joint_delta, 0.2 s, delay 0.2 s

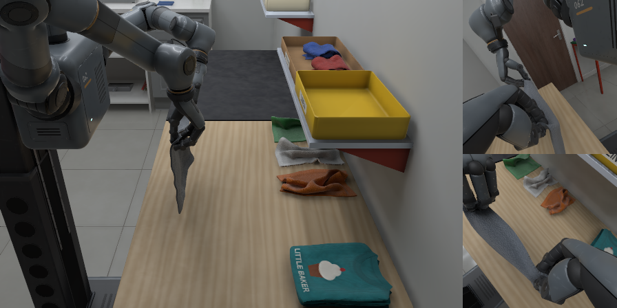R joints 162 72 -146 144 131 -45 47, 348 -126 268, -54 1 -84, 81 25 -52, 0, tips 16 46 121, 24 56 124, 6 56 124, -13 51 121. L joints 51 86 -37 140 130 -58 -26, 348 77 266, -21 -14 -97, -1 99 -14, 0, tips 15 -45 121, 24 -54 124, 6 -55 125, -13 -49 121. Torso joints 682. Base. Camera 477 -1061 782, 1 86 -51, 100 -1 0

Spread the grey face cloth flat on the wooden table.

R509495494500510503493500t506528484i498479490m500490496r500500500 L500502501501501500501500t507470483i498520490m500512494r500500500 B500500500
